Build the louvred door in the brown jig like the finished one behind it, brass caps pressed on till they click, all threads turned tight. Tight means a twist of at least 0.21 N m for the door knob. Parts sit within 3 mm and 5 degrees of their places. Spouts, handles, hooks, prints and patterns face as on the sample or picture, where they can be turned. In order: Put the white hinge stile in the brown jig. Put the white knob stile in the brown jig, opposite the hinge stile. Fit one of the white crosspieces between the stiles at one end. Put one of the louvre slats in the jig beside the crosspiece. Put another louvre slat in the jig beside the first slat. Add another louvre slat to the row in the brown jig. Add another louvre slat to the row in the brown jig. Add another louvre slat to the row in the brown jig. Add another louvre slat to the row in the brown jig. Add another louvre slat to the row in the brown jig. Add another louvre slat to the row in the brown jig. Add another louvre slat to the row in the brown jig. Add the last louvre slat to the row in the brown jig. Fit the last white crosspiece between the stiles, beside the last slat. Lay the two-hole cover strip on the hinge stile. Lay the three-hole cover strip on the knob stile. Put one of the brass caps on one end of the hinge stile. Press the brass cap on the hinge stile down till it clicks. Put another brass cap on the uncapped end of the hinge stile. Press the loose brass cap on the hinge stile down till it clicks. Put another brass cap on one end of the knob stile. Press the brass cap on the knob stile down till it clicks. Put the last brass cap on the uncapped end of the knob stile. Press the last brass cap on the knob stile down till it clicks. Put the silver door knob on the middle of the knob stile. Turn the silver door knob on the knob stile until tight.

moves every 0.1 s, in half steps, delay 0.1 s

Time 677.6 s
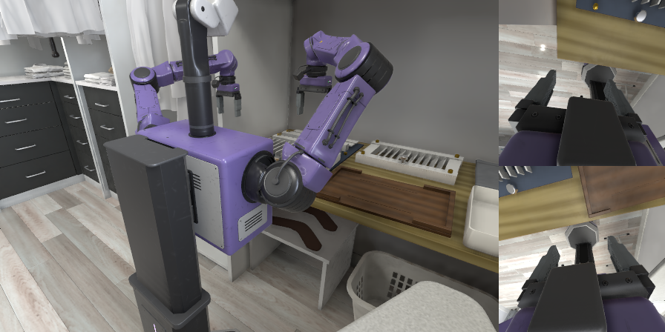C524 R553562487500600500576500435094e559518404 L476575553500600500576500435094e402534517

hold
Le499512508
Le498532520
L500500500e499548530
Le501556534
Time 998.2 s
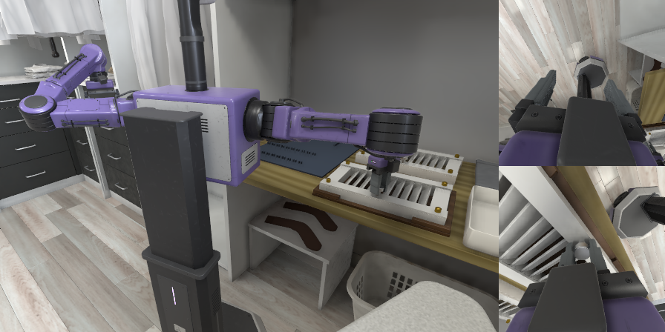C524 R605620454500600500410500456029e569545381 L350567534500600500591500542094e339549460

hold
R500500500500500500500
hold
hold
hold
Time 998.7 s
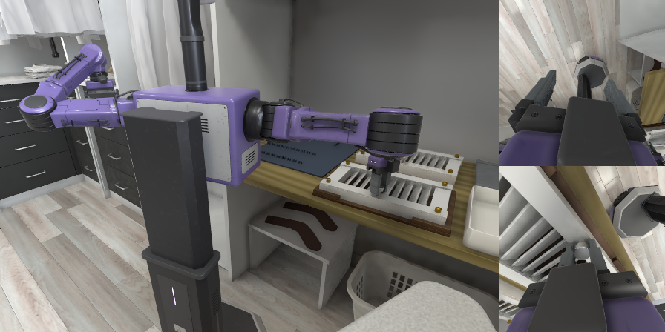C524 R605620454500600500410500456029e569545381 L350567534500600500591500542094e339549460

R500502502500470500511
R500504502500436500500
R500504502500400500500
R500502500500376500500
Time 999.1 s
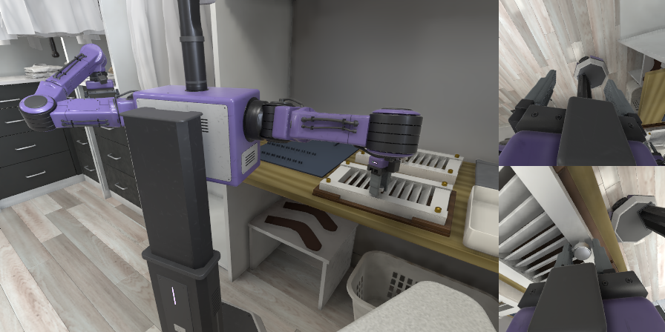C524 R605620454500600500420500441040e569545381 L350567534500600500591500542094e339549460

R500500500500362500500
R500500500500356500500
R500500500500354500500
R500500502500352500500
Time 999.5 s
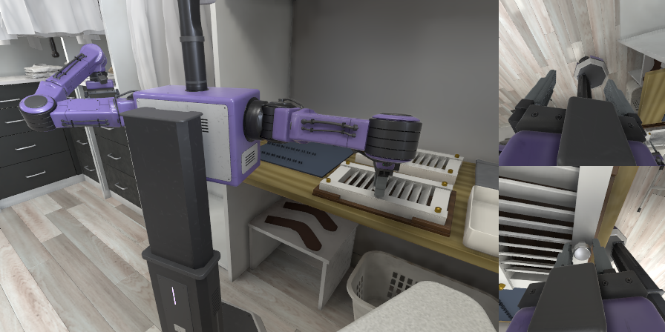C524 R605620454500600500479500402040e568548380 L350567534500600500591500542094e339549460

R500500502500352500500
R500500500500352500500
R500500500498352500500
R500500500498354500500
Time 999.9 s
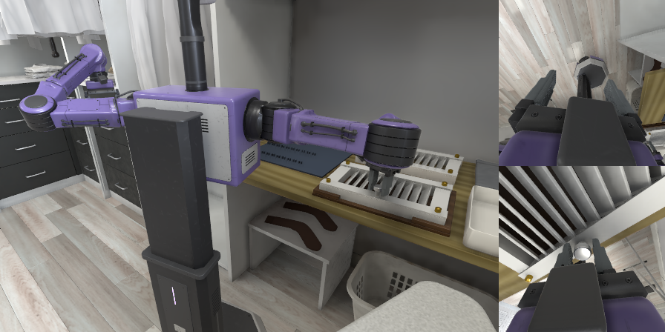C524 R605620454500600500555500416040e568550380 L350567534500600500591500542094e339549460

R500500500498354500500
R500500500500354500500
R498500500500352500500
R498500500500352500500
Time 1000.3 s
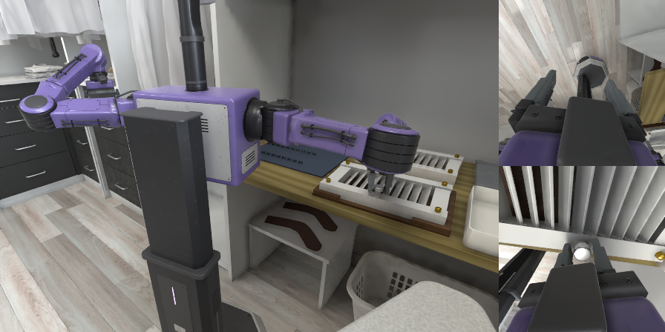C524 R605620454500600500598500479040e568553380 L350567534500600500591500542094e339549460

R498500500500352500500
R500500500498352500500e498528500
R500500500498352500500
R500500500500352500500
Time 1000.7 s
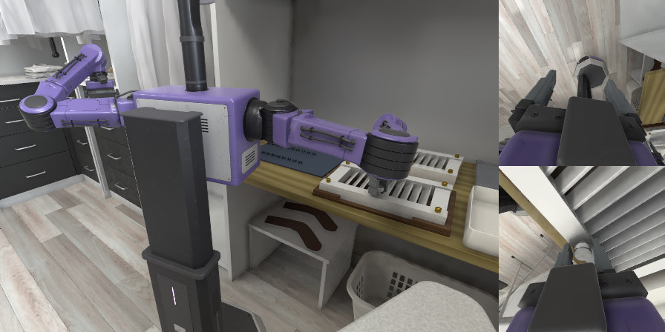C524 R605620454500600500583500555040e567556379 L350567534500600500591500542094e339549460

R500500500500354500500
R500500498500354500500
R500500500500352500500
R500498500500352500500
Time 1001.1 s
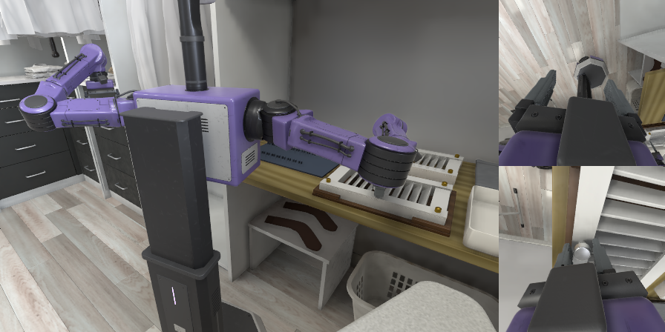C524 R605620454500600500520500598040e567560379 L350567534500600500591500542094e339549460

R500500500500352500500
R500500500500352500500
R500500498500352500500
R500500498500356500500e494528501
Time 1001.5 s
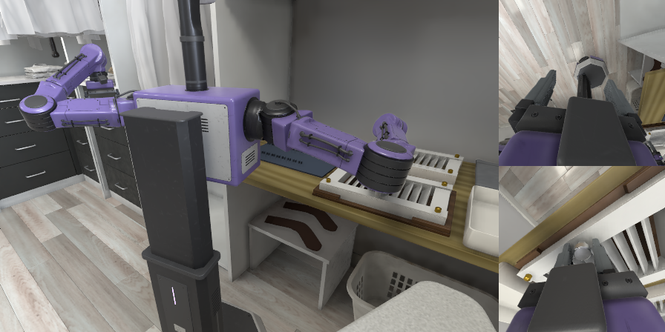C524 R605620454500600500444500583040e566563379 L350567534500600500591500542094e339549460

R500500500500366500500
R500500500500384500500
R500500500500420500500
R500500500500454500500
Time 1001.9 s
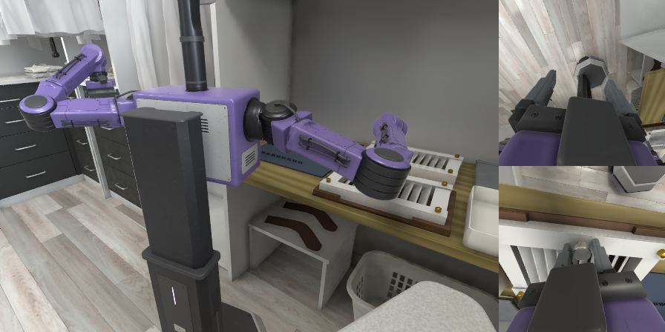C524 R605620454500600500403500523040e566567379 L350567534500600500591500542094e339549460

hold
hold
hold
hold
